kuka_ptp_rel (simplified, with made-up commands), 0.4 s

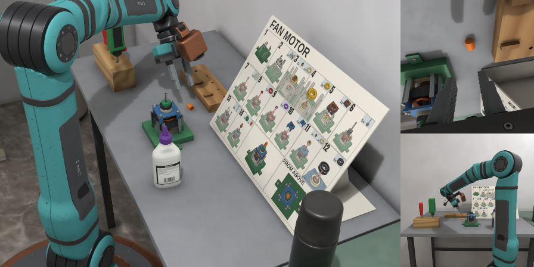R joints -29 -3 115 -26 91 136, 509 142 85, -10 -55 -83, 98 -19 1, 30. Camera -248 -828 889, 50 60 -62, 77 -64 0

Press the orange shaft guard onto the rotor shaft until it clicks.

PTP_REL {A1 -0.90, A2 3.69, A3 1.51, A4 -5.28, A5 2.05, A6 1.65}
